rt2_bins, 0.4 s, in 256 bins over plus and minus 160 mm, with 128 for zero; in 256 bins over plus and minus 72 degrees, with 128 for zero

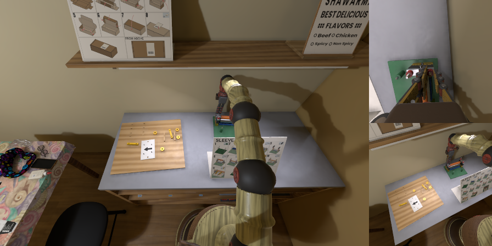R 847 110 123, 1 0 -100, 99 13 1, 16. Base. Camera 54 209 932, 60 14 -79, 22 -98 0

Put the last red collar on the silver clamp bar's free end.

0 129 128 127 128 128 128 203 128 128 128
